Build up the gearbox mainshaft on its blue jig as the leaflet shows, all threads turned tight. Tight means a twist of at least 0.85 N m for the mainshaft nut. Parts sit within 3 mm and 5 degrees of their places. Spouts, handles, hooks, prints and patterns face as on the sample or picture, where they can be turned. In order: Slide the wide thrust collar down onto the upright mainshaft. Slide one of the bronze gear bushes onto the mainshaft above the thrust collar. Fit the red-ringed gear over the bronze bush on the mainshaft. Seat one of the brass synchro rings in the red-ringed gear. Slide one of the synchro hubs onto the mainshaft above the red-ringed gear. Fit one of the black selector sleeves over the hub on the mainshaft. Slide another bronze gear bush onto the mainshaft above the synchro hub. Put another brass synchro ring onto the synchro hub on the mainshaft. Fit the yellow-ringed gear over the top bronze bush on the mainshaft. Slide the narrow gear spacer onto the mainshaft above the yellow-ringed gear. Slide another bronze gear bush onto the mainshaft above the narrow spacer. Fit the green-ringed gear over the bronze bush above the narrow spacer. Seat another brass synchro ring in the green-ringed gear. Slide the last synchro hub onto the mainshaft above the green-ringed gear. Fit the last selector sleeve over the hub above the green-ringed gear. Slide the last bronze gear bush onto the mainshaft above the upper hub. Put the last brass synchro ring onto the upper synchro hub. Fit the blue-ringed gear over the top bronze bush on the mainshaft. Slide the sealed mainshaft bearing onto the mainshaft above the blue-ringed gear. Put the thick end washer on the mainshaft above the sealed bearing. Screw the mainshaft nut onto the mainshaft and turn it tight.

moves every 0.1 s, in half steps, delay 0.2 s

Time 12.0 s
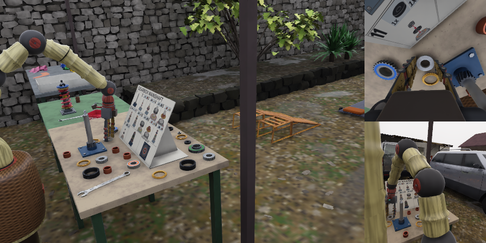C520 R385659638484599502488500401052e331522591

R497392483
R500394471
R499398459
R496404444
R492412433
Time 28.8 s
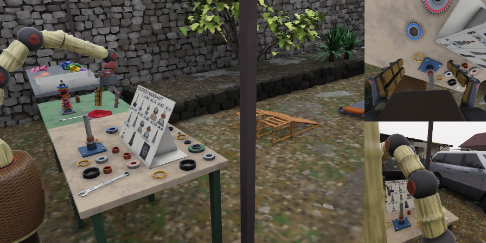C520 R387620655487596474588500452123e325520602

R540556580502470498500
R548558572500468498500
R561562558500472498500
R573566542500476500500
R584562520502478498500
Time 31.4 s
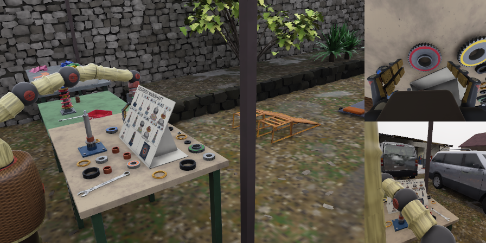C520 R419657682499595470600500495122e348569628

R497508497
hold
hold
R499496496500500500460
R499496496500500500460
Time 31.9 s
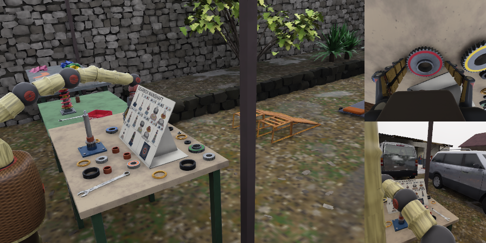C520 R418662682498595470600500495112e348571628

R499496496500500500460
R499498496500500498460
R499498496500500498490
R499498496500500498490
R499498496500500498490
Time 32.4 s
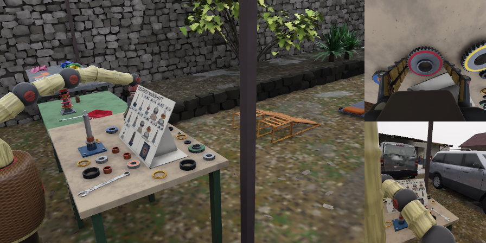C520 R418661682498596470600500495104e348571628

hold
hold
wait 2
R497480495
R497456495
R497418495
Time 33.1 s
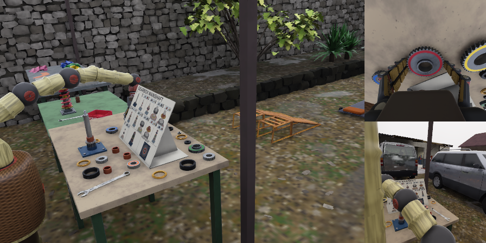C520 R418661682498596471600500495104e348571628

R495388495500500500500
R495370497
R493372496
R486376499
R467388499
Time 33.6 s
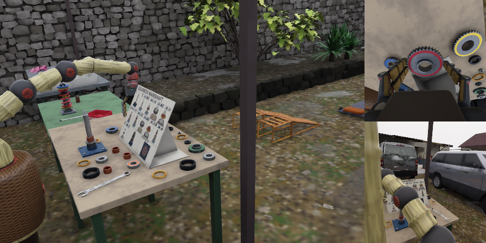C520 R418640681499596470600500495104e346562626

R438408503
R409430503
R400450479
R410456450
R432462416
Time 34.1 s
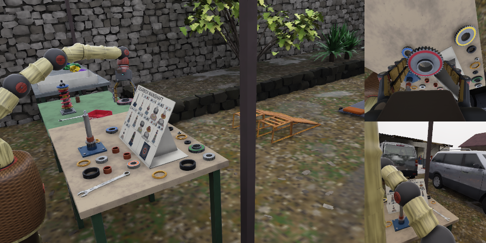C520 R404619682499595470600499495104e337546623

R448464399
R458466391
R457466393
R457466393
R457466393
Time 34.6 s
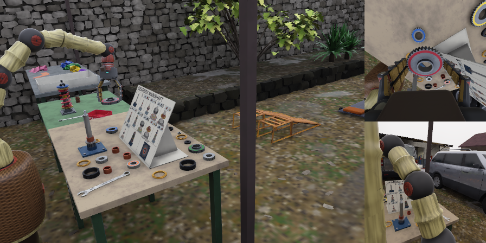C520 R389611660499596471600500495104e322520606

R458466391
R458466391
R458466391
R459466393
R460468398
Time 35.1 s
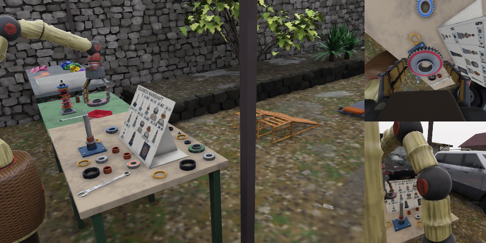C520 R378605633499596471600500495104e309505585

R463472404
R474492431
R488508461
R497512487
hold
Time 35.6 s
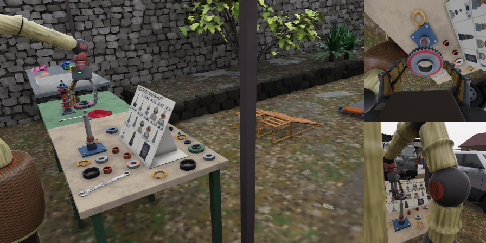C520 R369601611499596471600499495104e295498569

R500494498
hold
hold
hold
hold
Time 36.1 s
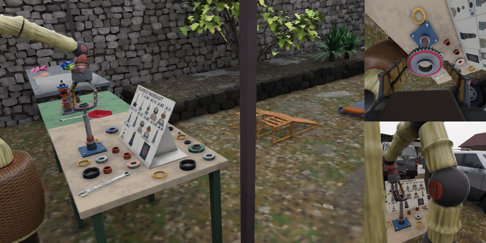C520 R369603610499595470600500495104e295498569

hold
R500492498
hold
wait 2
R498510498
R498530498
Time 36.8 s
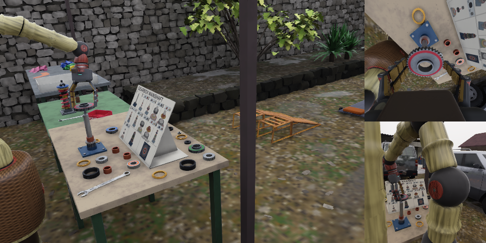C520 R370603610499595470600500495104e296498569

R499554496
R499566496
R497578495
R497582497
R497586497
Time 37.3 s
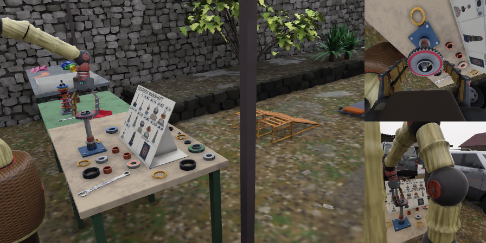C520 R370615610498595470600500495104e299500571

R498584498
R498574498
R498562498
R497542497
R497526497
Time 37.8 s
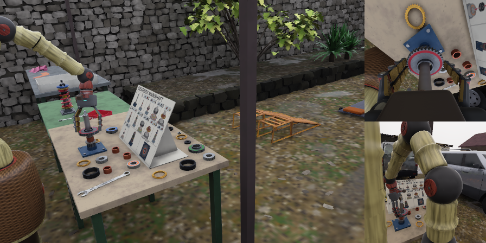C520 R370638610498595470600500495104e307506578

R498506500
R498500498
hold
hold
R498500498
R498510498
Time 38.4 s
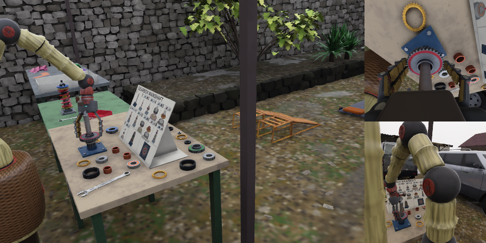C520 R370644610499595470600500495104e310508581

R498516498
R500514498
R500504498
hold
R498498498
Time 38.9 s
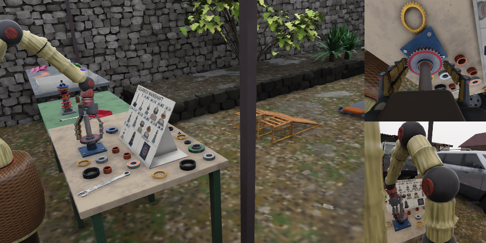C520 R370647610499595470600500495104e312510582

hold
hold
R498502498500500500512
Re509498508
hold
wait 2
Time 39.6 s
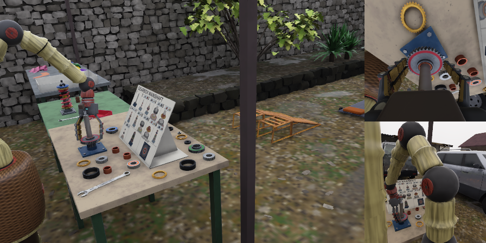C520 R370648610498595470600500495104e312510583

hold
hold
hold
hold
hold
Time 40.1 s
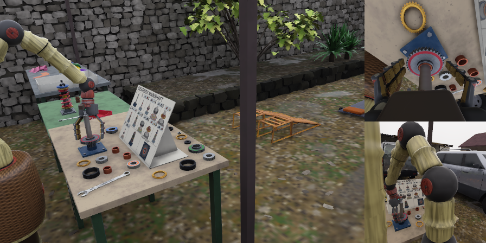C520 R370648610498595470600500495116e313510583

R500480500502500498500
R498464508504500499467
R493456533508498500500
R487464561515498499500
R486478587516498499500
R484494597518498500500
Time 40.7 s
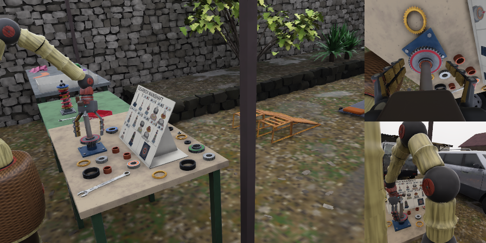C520 R369643613499596473600500495116e310507581

R484520587518498500500
R488540567516500499500
R492548537512500501500
R497538514508500500500
R498520500
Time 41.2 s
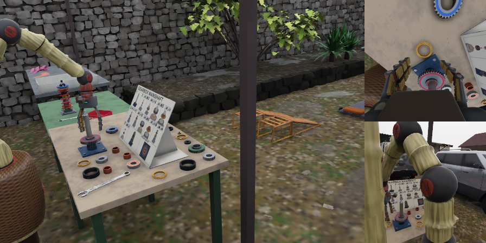C520 R365645634500599486600499496083e309509586

hold
R498498498
hold
hold
R500510498
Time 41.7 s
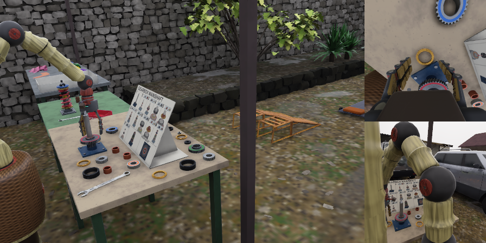C520 R365650636500599489600499496083e311511588

R500526498
R498540498
R498542500500500500490
R498532500
R498522498
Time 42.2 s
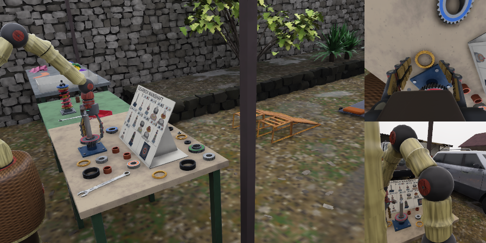C520 R365657637500599489600500496083e313513591

hold
R499502496
R499498496502500500460
R498498498500500500460
R500498498500500500460
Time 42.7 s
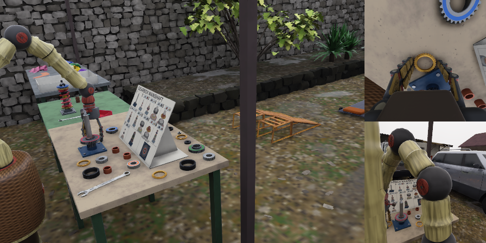C520 R365661637500599490600500496073e315515593

R500500498500500498460
R500500498500500498490
R499500496500500500490
R499500496500500500490
hold
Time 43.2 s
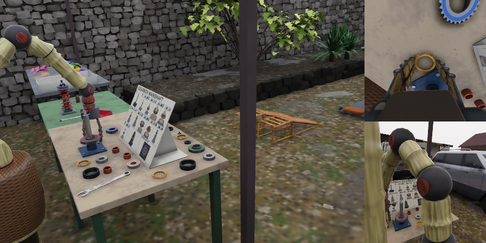C520 R365661637500600490600500497063e315515593

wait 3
R497482497
R497462497
R498430498
R500408498
R502390500
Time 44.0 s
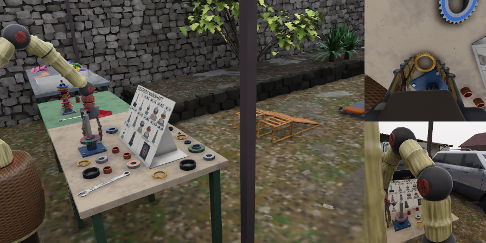C520 R365658637500600490600500497063e313514591

R500386500
R500386500
R500386498
R500386498
R501386494
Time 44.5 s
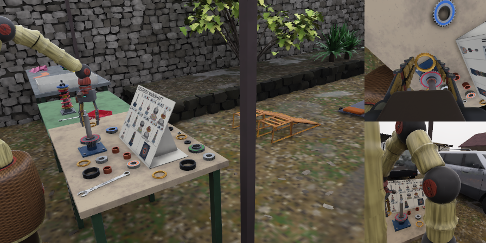C520 R365632637500600490600499497063e304505581

R504390480
R506400460
R511424431
R514452407
R516474397
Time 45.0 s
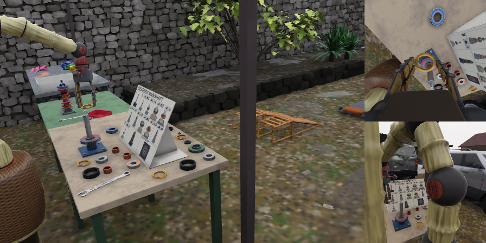C520 R365605633500600491600500497063e295498572

R514488405
R510506435
R506520464
R503518486
hold
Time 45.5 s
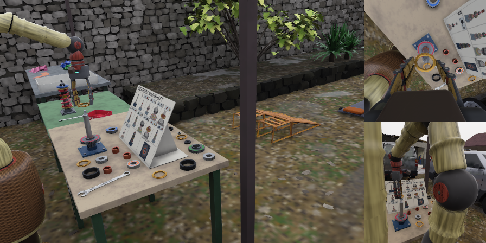C520 R369599611500600491600500497063e289496561

hold
hold
hold
R499512496
R499530496
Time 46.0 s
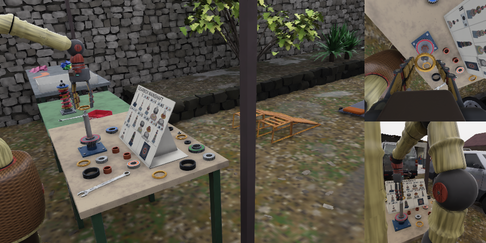C520 R370602610500599490600500497063e289496562

R497552495496500501500
R498564498494500501500
R498574498490500500500
R500578498488500499500
R498582500488500499500
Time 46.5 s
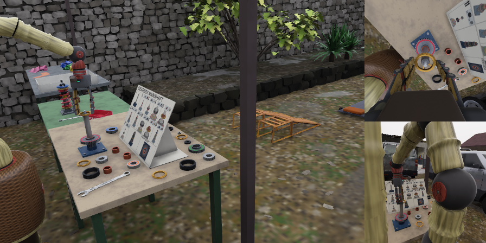C520 R370612610499599487600500497063e293497565

R498580500490500500500
R498574498492500500500
R498566498494500499500
R498550498
R497532497
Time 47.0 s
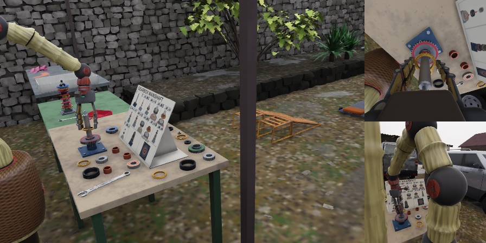C520 R370633610499597477600500496063e304503574

R498518498
R498514498
R498510498
hold
hold
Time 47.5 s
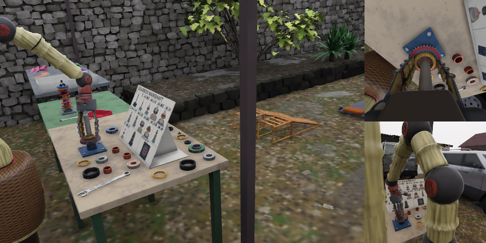C520 R370642610500597476600499497063e308506578

R498500498500500500514
hold
hold
hold
hold
hold
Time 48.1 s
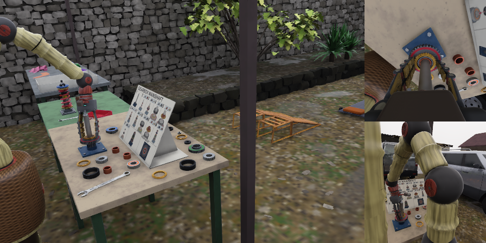C520 R370642610499597476600500497065e308506578

hold
hold
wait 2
R500478498500502500500
R500456498500504500500
R500426498502506498500
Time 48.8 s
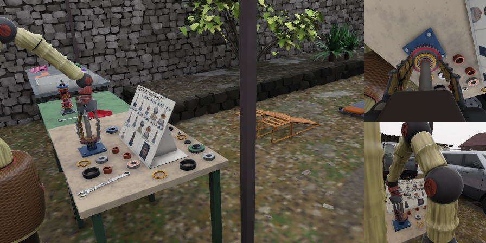C520 R370643610499597476600500497077e308506578

R498406498504510499500
R498392498504512499500
R500386498504512501500
R500386498504512501500
R503386495504514501500
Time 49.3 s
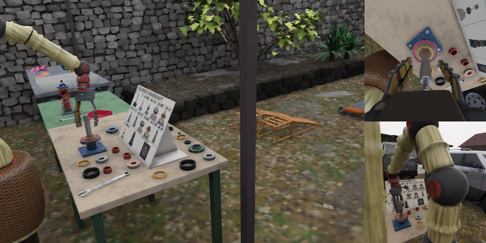C520 R369625610499598478600499490077e300501571

R513398478506518499500
R525418460509522498500
R536468434509526498500
R545514422509528498500
R549550414507528497500
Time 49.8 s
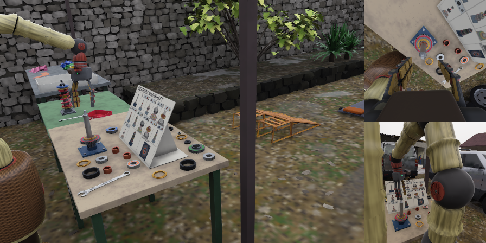C520 R372599607497599484597499476077e292496563

R548560416507526495500
R546564420507524495500
R540570425507524495500
R536582436507524495500
R530594447505522495500
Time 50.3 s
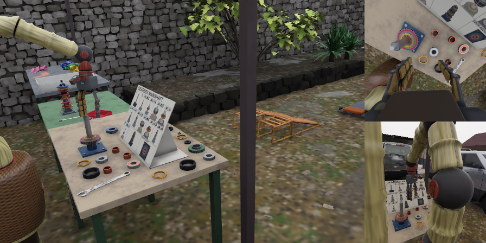C520 R384609587496600493589500454077e297498559

R520602465503518495500
R508608479503514495500
R500606492503510495500
R497598495501510496500
R498576500501508496500
